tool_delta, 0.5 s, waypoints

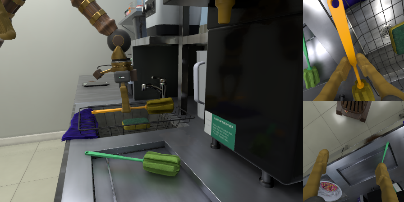R -265 -35 309, 0 100 0, 46 0 89, 100. L -86 178 655, 6 100 0, -9 0 100, 13. Camera 1072, 0 23 97, 100 2 0

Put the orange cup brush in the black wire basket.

R500500500500500500500 L492588558498497474488
